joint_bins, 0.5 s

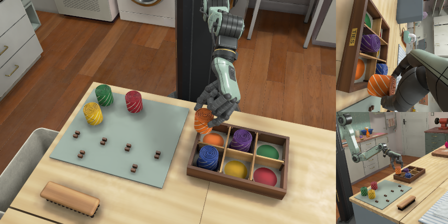R joints 9 5 113 -12 -65 -46, 636 -150 130, 25 -65 -72, 93 37 -1, 32, tips 20 20 149, 19 89 150, 8 53 77, -14 51 67. Torso joints 747. Camera 1175 -313 801, -64 6 -76, 13 99 -3

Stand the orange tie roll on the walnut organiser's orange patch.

113 128 117 117 136 141 37 128 128 128 128 128 128 128 128 128 128 128 128 128
